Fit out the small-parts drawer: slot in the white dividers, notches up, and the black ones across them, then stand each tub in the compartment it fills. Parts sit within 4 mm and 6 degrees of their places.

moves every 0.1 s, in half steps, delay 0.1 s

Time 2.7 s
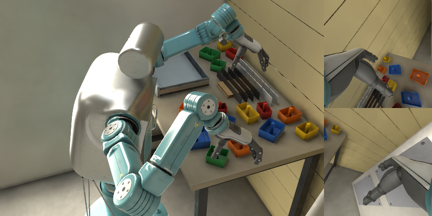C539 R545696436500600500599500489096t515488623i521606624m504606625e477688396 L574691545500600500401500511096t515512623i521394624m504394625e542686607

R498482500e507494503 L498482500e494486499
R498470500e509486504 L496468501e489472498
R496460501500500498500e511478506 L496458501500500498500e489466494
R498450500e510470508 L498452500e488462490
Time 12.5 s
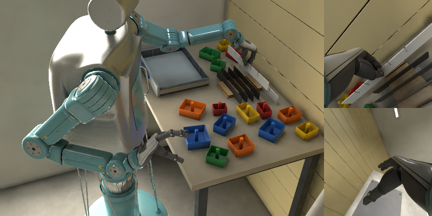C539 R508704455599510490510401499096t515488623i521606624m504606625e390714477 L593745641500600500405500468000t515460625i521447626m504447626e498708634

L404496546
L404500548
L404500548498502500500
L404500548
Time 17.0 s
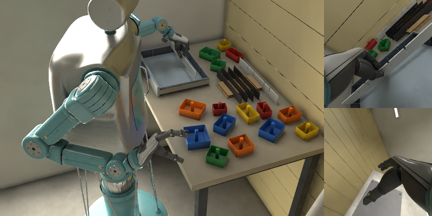C539 R508704455599510489510401499096t515488623i521606624m504606625e390714477 L518755679505600497404504473000t515460625i521447626m504447626e430710641

L500508498504500501500
L502506498504500501500
L502504498
hold
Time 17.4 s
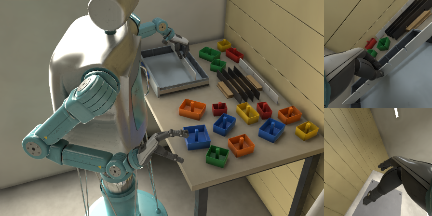C539 R508704455599510489510401499096t515488623i521606624m504606625e390714477 L518757678505600500404504473000t515460625i521447626m504447626e429711640

hold
hold
L500502500
L500506500
L500510500
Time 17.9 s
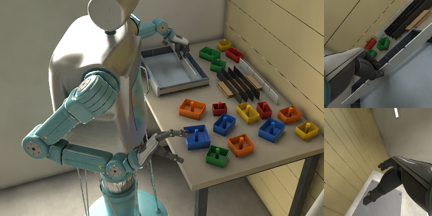C539 R508704455599510489510401499096t515488623i521606624m504606625e390714477 L518757678505600501404505473000t515460625i521447626m504447626e429711640

L500512500
L500512500
L500510500
L500510500
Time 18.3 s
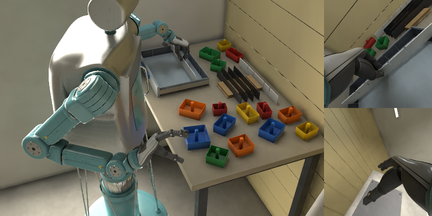C539 R508704455599510489510401499096t515488623i521606624m504606625e390714477 L518760678505600501404505473000t515460625i521447626m504447626e430712639

L500512500
L500512500
L500512500
L500512500
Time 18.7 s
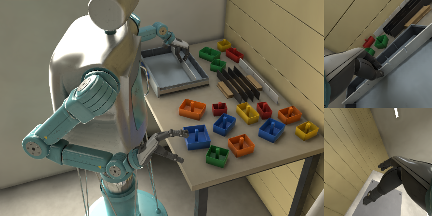C539 R508704455599510489510401499096t515488623i521606624m504606625e390714477 L518762678505600501404505473000t515460625i521447626m504447626e430712639

L500512500
L500510500
L500510500
L502512500
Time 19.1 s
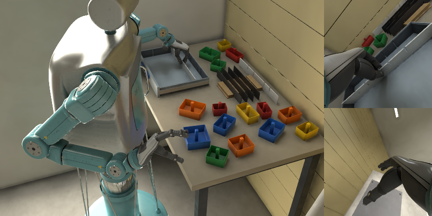C539 R508704455599510489510401499096t515488623i521606624m504606625e390714477 L518765678505600501404505473000t515460625i521447626m504447626e430713638

L500512500
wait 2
Lt500493498i499504499m500503499
L500500500t500498500i500501500m500501500
Lt500501500i500499500m500499500
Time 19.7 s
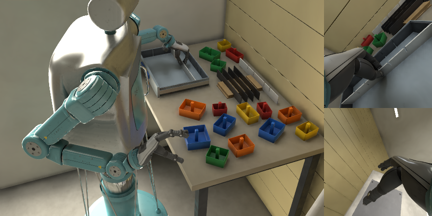C539 R508704455599510489510401499096t515488623i521606624m504606625e390714477 L519766678505600501404505473000t515460625i521447626m504447626e431714638

Lt500501500i500499500m500499500
Lt500502500i500498500m500498500
Lt500502500i500497500m500497500
Lt500506500i500494500m500493500
hold
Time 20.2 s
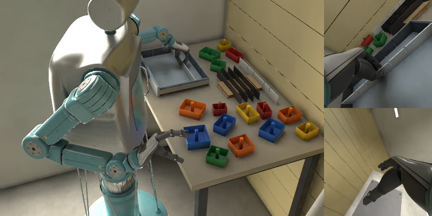C539 R508704455599510489510401499096t515488623i521606624m504606625e390714477 L518766678505600501404505473004t515463625i521444626m504444626e431714638

L500490500
L500478500t500501499
L508454498
L519434492
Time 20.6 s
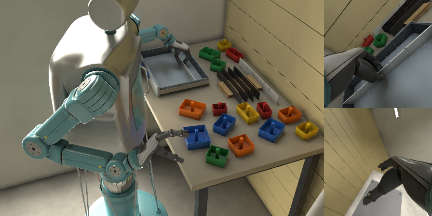C539 R508704455599510489510401499096t515488623i521606624m504606625e390714477 L518764678505600501404505473015t515468625i521439626m504439626e430713638

L543430482500498502500
L569442470
L588462464
L596480461500498500500
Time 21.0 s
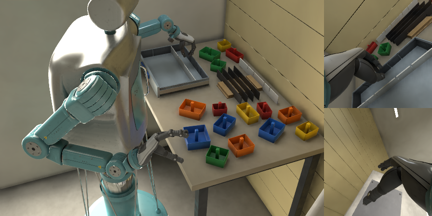C539 R507704455599510489510401499096t515488623i521606624m504606625e390714477 L527751675504600501404504472014t515468624i521439626m504438626e435710643

L600492460500498500500
L602498459
L602500459500498502500
L599500458
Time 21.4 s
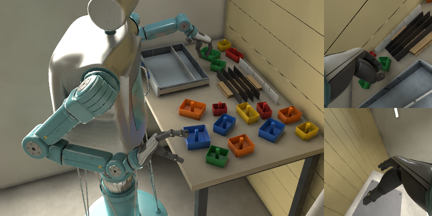C539 R508704455599510489510401499096t515488623i521606624m504606625e390714477 L548748666503600501404503471014t515468624i521439626m504438626e453710648

L599498458
L599498458498500500500
L602500459498498500500
L601502457
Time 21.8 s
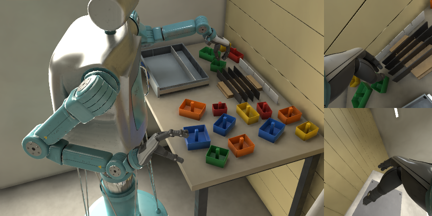C539 R507704455599510489510401499096t515488623i521606624m504606625e390714477 L569748657501600501405501470014t515468624i521439626m504438626e474710646

L601500457
L601500457500500500500
L601508457500498500500
L599518458500498500500
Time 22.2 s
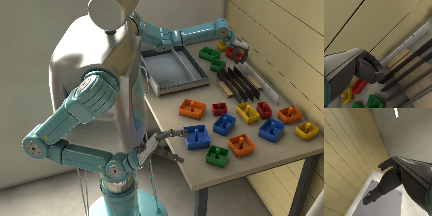C539 R507704455599510489510401499096t515488623i521606624m504606625e390714477 L591749648500600500405500469014t515468624i521439626m504438626e495709636

L586532463
L567542471
L539542481
L516532490
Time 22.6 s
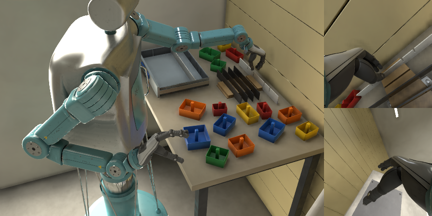C539 R508704455599510489510401499096t515488623i521606624m504606625e390714477 L609755641499600500405499468014t515468624i521439626m504438626e514701622

L503520497
hold
hold
hold
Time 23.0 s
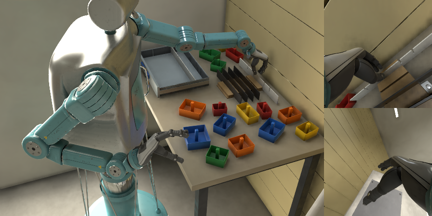C539 R508704455599510489510401499096t515488623i521606624m504606625e390714477 L611759640500600500405500468014t515468624i521439626m504438626e518699618

hold
L502514498
L502526498t500498500i500505499m501504499
L502528498t500496500i500507499m501506499
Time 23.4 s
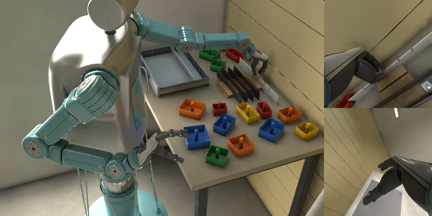C539 R507704455599510489510401499096t515488623i521606624m504606625e390714477 L611761639500600500405500468014t515468624i521439626m504439626e518699618

L502524498m500506500
L500518500t500496500i500505500m500505500
L500512500t500497500i500504500m500505500
L500506500t500496500i500504500m500505500
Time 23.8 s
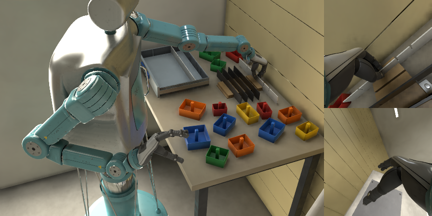C539 R508704455599510489510401499096t515488623i521606624m504606625e390714477 L611765639500600500405500468003t515463624i521446625m504446625e521697615

Lt500499500i500501500m500500499
L500502500t501495499i500502499m500500499
Lt501491497i499504498m500501499
Lt501492497m500502499
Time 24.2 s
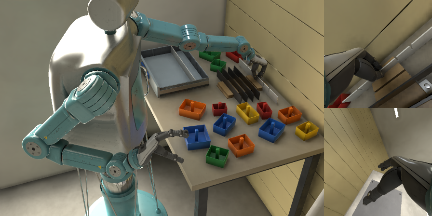C539 R508704455599510489510401499096t515488623i521606624m504606625e390714477 L611766639500600500405500468000t515463624i521448625m504447625e521696614

Lt501492497i499506498m500504499
Lt501493498
L500494500
L500484500i500506498
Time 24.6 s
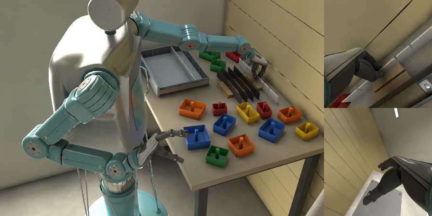C539 R508704455599510489510401499096t515488623i521606624m504606625e390714477 L611766639500600500405500468000t515462624i520448625m504448625e522695614

L500460500
L500434500
L491418504498506500500
L473416508498520500500
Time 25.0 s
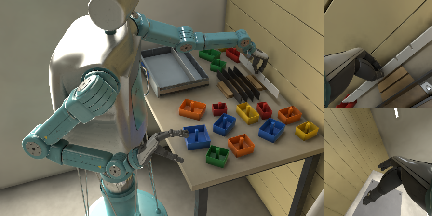C539 R508704455599510490510401499096t515488623i521606624m504606625e390714477 L611756639500600500405500469000t515462624i521449625m504448625e518699618

L459432511500530500500
L454452512500536500500
L451472511498538502500
L452484513498538502500
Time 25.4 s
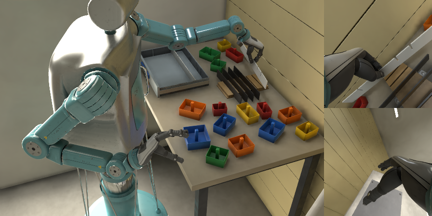C539 R508704455599510490510401499096t515488623i521606624m504606625e390714477 L602743641500600500401500490000t515462624i521449625m504448625e509702629

L452492513498538500500
L452496513498538500500
L452498513498538500500
L452500513498538500500
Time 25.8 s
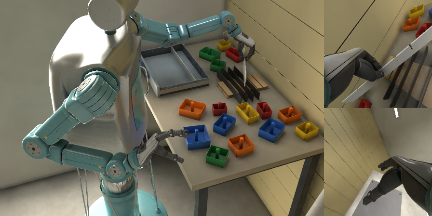C539 R508704455599510490510401499096t515488623i521606624m504606625e390714477 L592741644500600500402500518000t515462624i521449625m504448625e500703637

L452500513498538500500
L452500513498536500500
L452500513500536500500
L451500511500538500500
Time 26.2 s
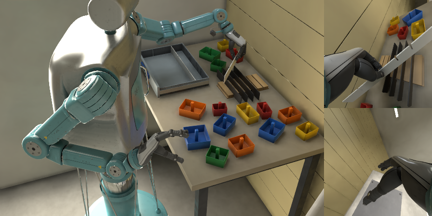C539 R508704455599510490510401499096t515488623i521606624m504606625e390714477 L582741647500600499410500544000t515462624i521449625m504448625e494703642

L452498513500538500500
L452500513498536502500
L452500513498536502500
L451500511498538500500
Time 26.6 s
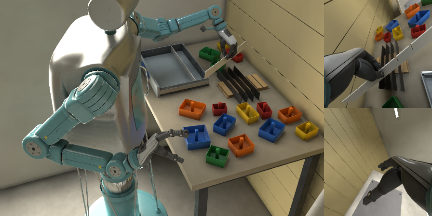C539 R508704455599510490510401499096t515488623i521606624m504606625e390714477 L571741649499600499426500567000t515462624i521449625m504448625e490701646

L450500513500538500500
L450500513500538502500
L452500513500536502500
L453500510500536500500
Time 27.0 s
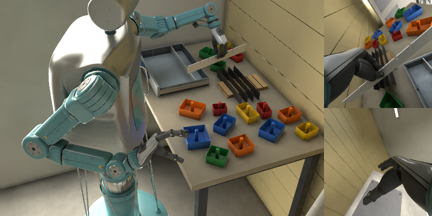C539 R508704455599510490510401499096t515488623i521606624m504606625e390714477 L560741652499600499447500585000t515462624i521449625m504448625e487699649

L451500511498538500500
L450500513498538502500
L452500513500536502500
L451500511500536502500
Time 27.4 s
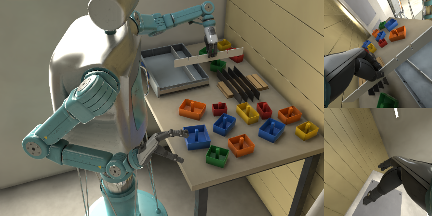C539 R508704455599510490510401499096t515488623i521606624m504606625e390714477 L550741655499600499472501596000t515462624i521449625m504448625e484697651

L451500511500538502500e485478516
L451498511500538500500e482470522
L452498513500538500500e482470520
L452500513500536502500e483470518
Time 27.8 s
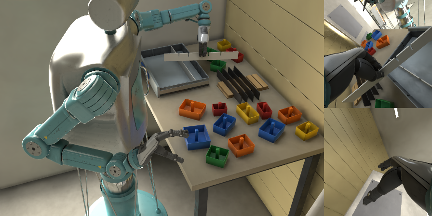C539 R508704455599510490510401499096t515488623i521606624m504606625e390714477 L540741657498600499500501600000t515462624i521449625m504448625e481693655

L452500513500536502500e482468518
L451500511498538500500e482466518
L451500511498538500500e481464516
L451500511500536502500t500491497i500505498m500502499e479462515
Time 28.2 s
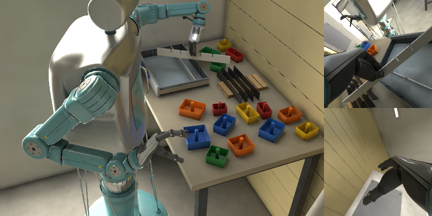C539 R508704455599510490510401499096t515488623i521606624m504606625e390715477 L529741660498600500527501596000t515462624i521449625m504448625e477686658

L450500513500536502500e481458514
L450500513500538500500e481450514
L452498513500538500500e491430514
L453498510500538500500
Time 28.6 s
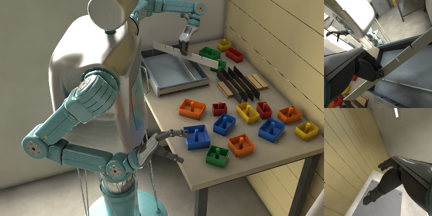C539 R508704455599510490510401499096t515488623i521606624m504606625e390714477 L519741663498600501553501585000t514462624i522449625m504448626e473677662

L451498511500536500500
L451500511500536502500
L452500513500536502500
L452502513500538500500
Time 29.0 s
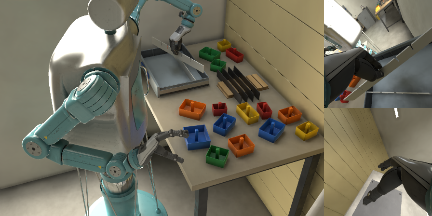C539 R508704455599510489510401499096t515488623i521606624m504606625e390714477 L508741665497600502574501568000t514462624i522449625m504447626e475657662

L449504511500538500500
L449510511500536500500
L453520510500534500500
L459528511500532500500
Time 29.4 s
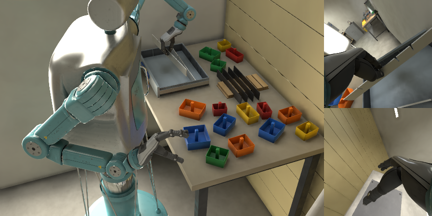C539 R508704455599510489510401499096t515488623i521606624m504606625e390714477 L498743668498600502589501545000t514462624i522449625m504447626e475647661

L469530509500524502500
L482526504500514502500
L494518501
L498510500
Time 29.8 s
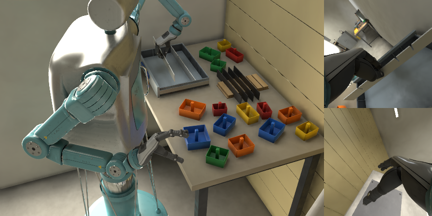C539 R508704455599510489510401499096t515488623i521606624m504606625e390714477 L492749669498600502595501531000t514462624i522449625m504447626e474648661

L500502500
Lt501492497m501504498
hold
hold
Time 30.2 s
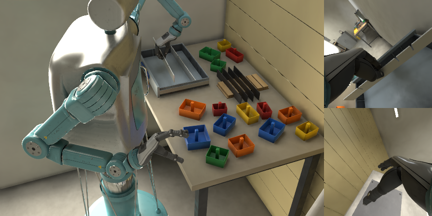C539 R508704455599510490510401499096t515488623i521606624m504606625e390714477 L492749669498600503595501531000t515462624i522449625m504448626e474649661

hold
L502504502498498502500
L502510502497496507500
L500512502496496509500
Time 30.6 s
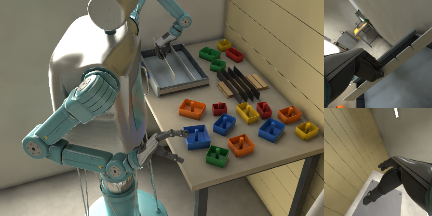C539 R508704455599510490510401499096t515488623i521606624m504606625e390714477 L493750669497600502595503532000t515462624i522449625m505448625e474650662

L498510502497496507500
hold
R500500500 L500504500
L500506500
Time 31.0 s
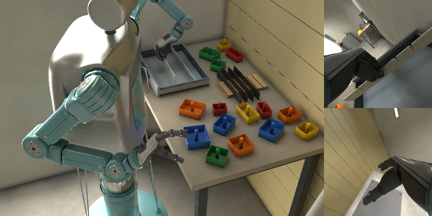C539 R508704455599510490510401499096t515488623i521606624m504606625e390714477 L492752670493600500594507534000t515462624i522449625m505448625e474655663

L500510500
L500510500
L500510500
L500512500
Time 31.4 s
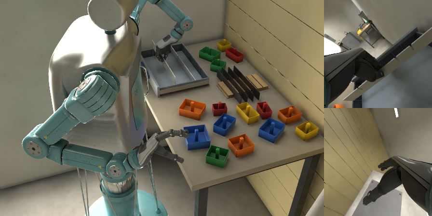C539 R508704455599510490510401499096t515488623i521606624m504606625e390714477 L492754670493600500594507534000t515462624i522449625m505448625e474657663

hold
L500504500
hold
hold
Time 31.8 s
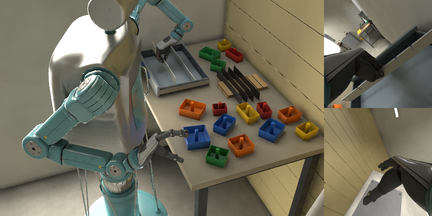C539 R508704455599510489510401499096t515488623i521606624m504606625e390714477 L492755670493600500594507534000t515462624i522449625m505448625e473659663

hold
L500494500
L500490500
L500488500t502492498i499505498
L500488500
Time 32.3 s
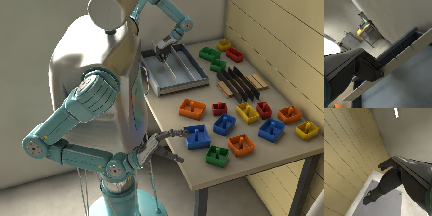C539 R508704455599510489510401499096t515488623i521606624m504606625e390714477 L492754670493600500594507534000t515462624i522449625m505448625e473658663

L500484498502502502500
L501482496505502505500
L502488498
L500496500502500502500
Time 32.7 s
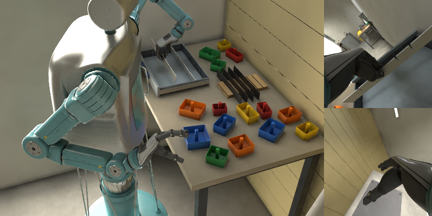C539 R508704455599510489510401499096t515488623i521606624m504606625e390714477 L492751669491600503594508533000t515462624i521448625m505448625e474655663

hold
hold
hold
L500504500498504498500
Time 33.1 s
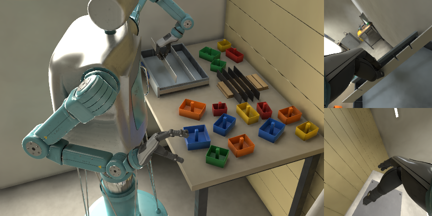C539 R508704455599510489510401499096t515488623i521606624m504606625e390714477 L492750669491599503594508533000t515462624i521448625m505448625e474655662

L498506500497506497500
L498506500
L500504500500502498500
L500506500
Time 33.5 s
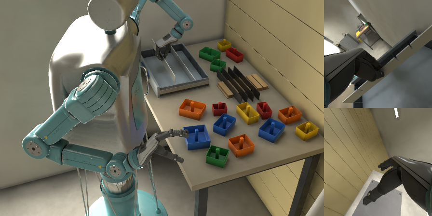C539 R508704455599510489510401499096t515488623i521606624m504606625e390714477 L492752669492600502595507531000t515462624i521448625m505448625e474655662

L500506502
L500508502
L500510500
L500512498
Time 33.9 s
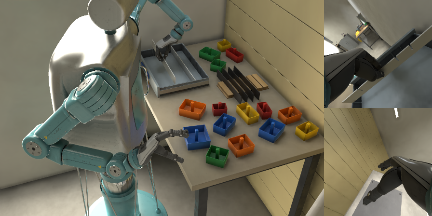C539 R508704455599510489510401499096t515488623i521606624m504606625e390714477 L492753670492600502595506530000t515462624i521448625m505448625e474656663

L500512500
hold
L500502500
hold
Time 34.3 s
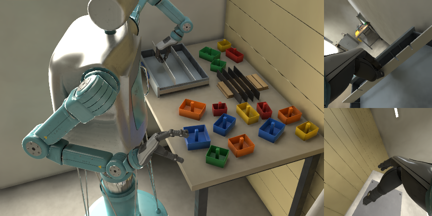C539 R508704455599510490510401499096t515488623i521606624m504606625e390714477 L492755669493600502595506530000t515462624i521448625m505448625e473659663

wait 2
L500502500498500500500
L500504498
L500506500496500499500
L500508500
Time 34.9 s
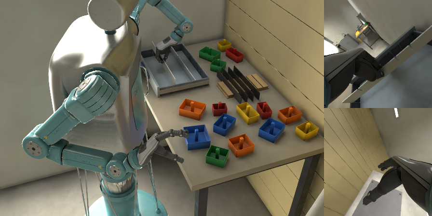C539 R508704455599510489510401499096t515488623i521606624m504606625e390714477 L492756669492600501595507530000t515462624i521448625m505448625e473660663

L500508502496500499500
L500506502496500499500
L500504502
Lt500491497m500502499
